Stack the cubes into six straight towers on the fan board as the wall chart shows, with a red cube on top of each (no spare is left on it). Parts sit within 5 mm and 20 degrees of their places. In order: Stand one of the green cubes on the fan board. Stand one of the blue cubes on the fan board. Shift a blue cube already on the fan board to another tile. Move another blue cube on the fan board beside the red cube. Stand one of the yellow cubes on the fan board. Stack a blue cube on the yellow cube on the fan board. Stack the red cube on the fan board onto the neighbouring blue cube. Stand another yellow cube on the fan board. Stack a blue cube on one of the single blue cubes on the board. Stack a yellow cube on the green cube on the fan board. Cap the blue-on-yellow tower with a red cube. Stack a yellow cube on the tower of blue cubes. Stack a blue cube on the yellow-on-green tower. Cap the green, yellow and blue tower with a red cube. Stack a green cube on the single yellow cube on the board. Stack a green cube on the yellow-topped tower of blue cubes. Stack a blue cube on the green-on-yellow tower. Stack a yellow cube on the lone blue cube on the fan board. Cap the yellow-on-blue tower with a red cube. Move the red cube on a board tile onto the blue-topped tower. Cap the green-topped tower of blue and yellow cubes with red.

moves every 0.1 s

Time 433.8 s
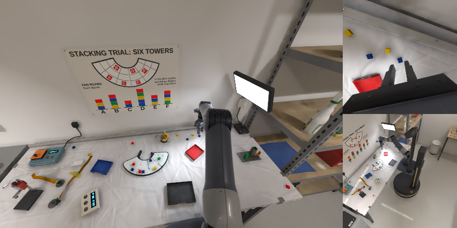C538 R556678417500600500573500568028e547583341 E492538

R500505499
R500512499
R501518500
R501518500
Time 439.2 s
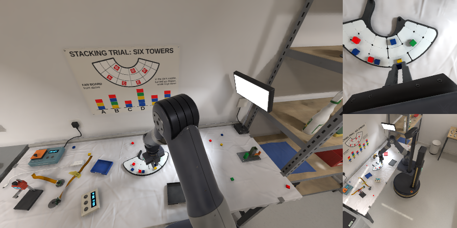C538 R479680352500600500583500556014e505551310 E492538

R501515499
R501509499
R500504499
R500503499
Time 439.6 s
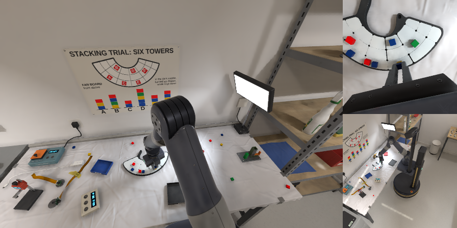C538 R479684351500600500583500556014e503554312 E492538

R501501500
R501500500500501500514
hold
R501500500500500500500
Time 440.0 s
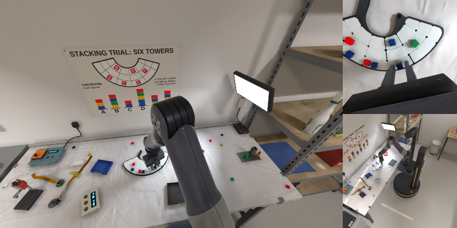C538 R479684351500600500583500556028e503554313 E492538

R501499500
hold
hold
R501493499
R500486499500499500500
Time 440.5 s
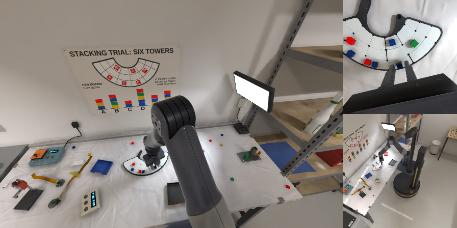C538 R479682351500600500583500556028e504554312 E492538

R497480498500495500500
R493479497500491500500
R489484497500486500500
R486492497500484500500
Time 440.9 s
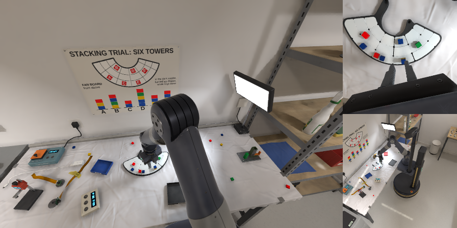C538 R475675351500600500573500568028e504550308 E492538

R485497496500483500500
R486498496500482500500
R486499496500483500500
R486499496500483500500
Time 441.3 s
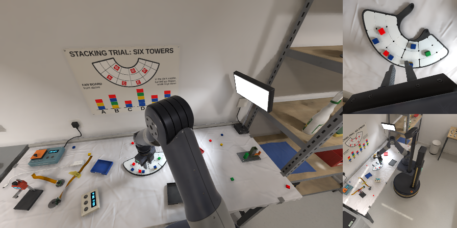C538 R469675349500600500552500585028e501551306 E492538

R486500496500483500500
R486501496500482501500
R486501496500482501500
R487501496500483500500
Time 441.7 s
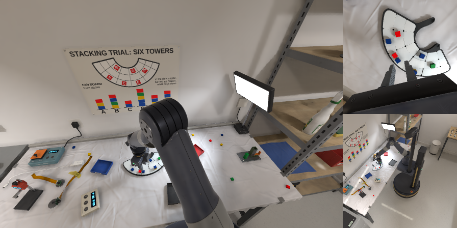C538 R462675348500600500528500596028e498552306 E492538

R488502497500485500500
R488502497500486500500
R492501498500490500500
R496500498500494500500
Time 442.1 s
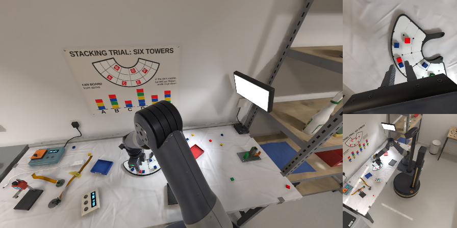C538 R458676347500600500510500600028e495554306 E492538

R499500499
R500500499500499501500
hold
hold
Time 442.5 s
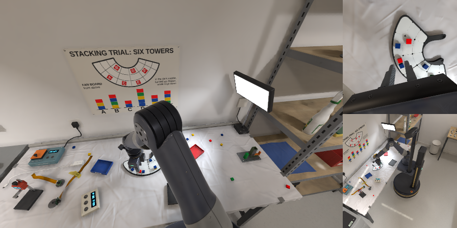C538 R457676347500600500508500600028e494554306 E492538

R501505500501499500500
R501512500
R501516500500498500500
R502517500
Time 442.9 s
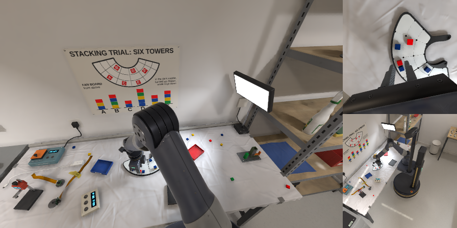C538 R457682347500600500506500600028e493556307 E492538

R501514500500499500500
R501509499
R501505499
R501503499
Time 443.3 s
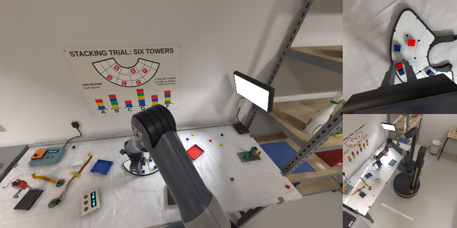C538 R458686347500600500505500600028e491559309 E492538

hold
hold
R501499500500500500472
hold
hold
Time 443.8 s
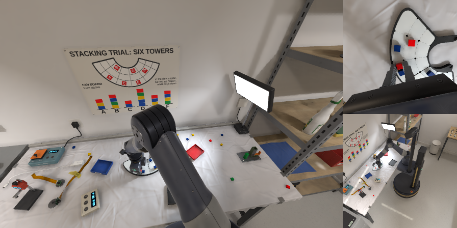C538 R457686347500600500505500600018e491560310 E492538

hold
hold
hold
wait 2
R501492499
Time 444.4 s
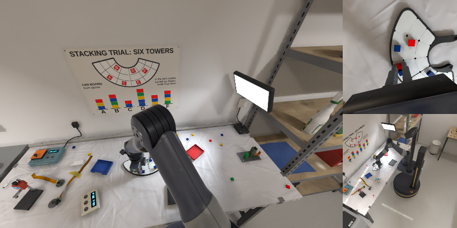C538 R457686347500600500505500600014e491560310 E492538

R502483499
R508475499500496500500
R513471499500492500500
R513477499500492501500
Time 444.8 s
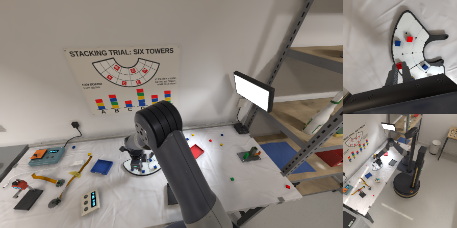C538 R460677346500600500499500600014e496553306 E492538

R511488498500494500500
R506496499500496500500
hold
R501499500
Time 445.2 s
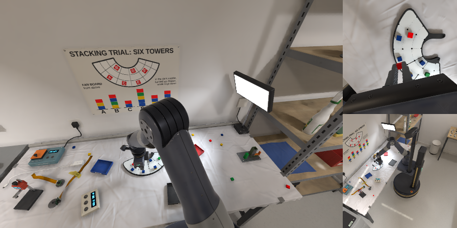C538 R463674346500600500493500600014e498551304 E492538

hold
R501500500
R501506500
R501512499
R500517499500501500500
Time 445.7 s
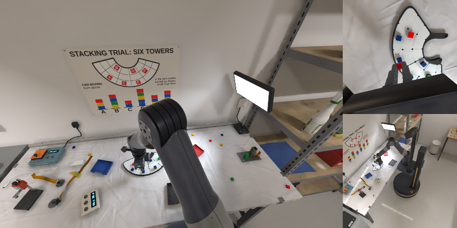C538 R463677346500600500493500600014e497552306 E492538

R500518499
R501514499
R501509500
R501505500
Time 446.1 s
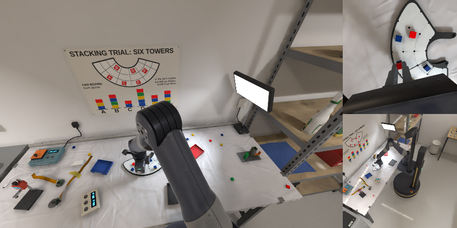C538 R463683346500600500494500600014e495556308 E492538

R501503500
hold
R501500499500500500514
hold
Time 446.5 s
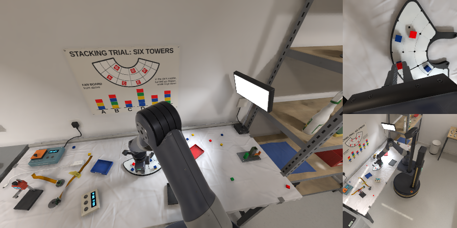C538 R463684346500600500494500600021e494556309 E492538

hold
hold
hold
hold
R501492500
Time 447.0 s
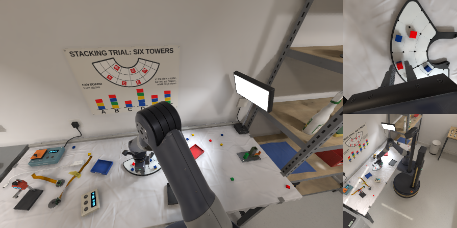C538 R463684346500600500494500600028e494557309 E492538

R501485501501501500500
R505478505501505500500
R509475511500510500500
R513479517500514500500
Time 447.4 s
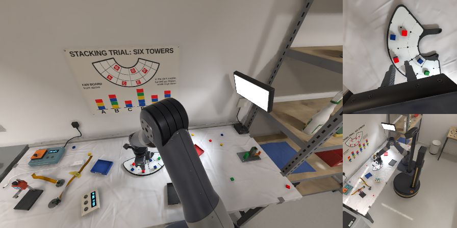C538 R465674350500600501504499600028e498552306 E492538

R516487521500517500500
R516491522500518500500
R516492521500519500500
R517492521500519500500
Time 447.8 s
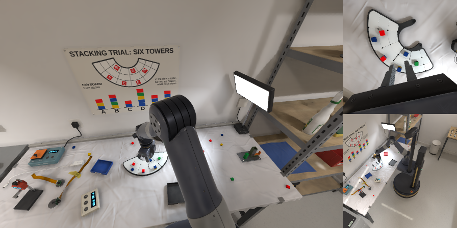C538 R472671359500600501532499595028e503552309 E492538

R517492521500519500500
R516491522500518501500
R516491521500518500500
R517491522500519500500
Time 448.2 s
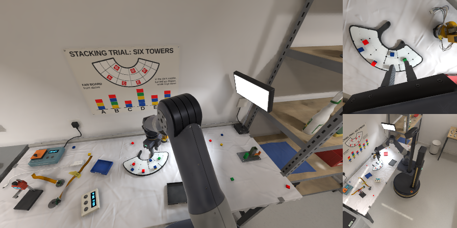C538 R479667369500600500557500582028e507552312 E492538

R516491521500519500500
R516491521500518500500
R516491522500518500500
R516492521500518500500
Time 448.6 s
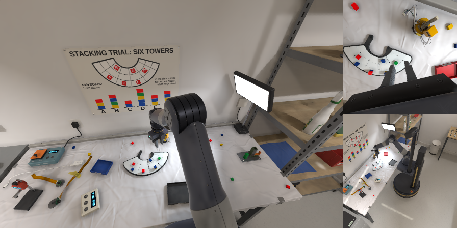C538 R485664378500600500578500563028e511554316 E492538

R516492520500518500500
R516491521501518500500
R516491521501518500500
R517491521500519500500
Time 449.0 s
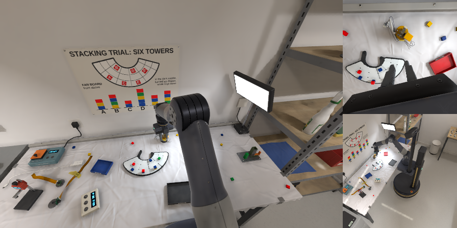C538 R492660388500600500592500539028e515556320 E492538

R516492521500518500500
R516492521500518500500
R516493520500518500500
R516494521500519500500
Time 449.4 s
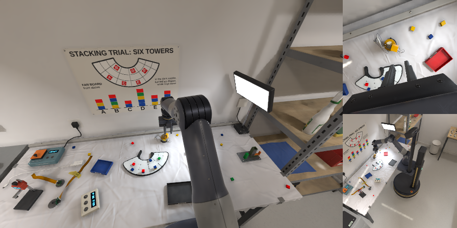C538 R499657397500600500599500512028e518559324 E492538

R516496521500518500500
R516498521500518500500
R515500520501518500500
R515501521501518500500
